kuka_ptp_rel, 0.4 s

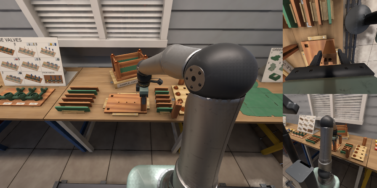R joints -7 14 13 109 -4 57 -68, 467 140 951, 0 0 -100, -100 1 0, 53. Torso joints 432. Base. Camera 14 151 1446, 71 1 -71, 1 -100 0

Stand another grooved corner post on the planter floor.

PTP_REL {A1 0.22, A2 -1.05, A3 0.07, A4 -0.54, A5 0.31, A6 1.52, A7 -0.34}
GRIP(57.7)
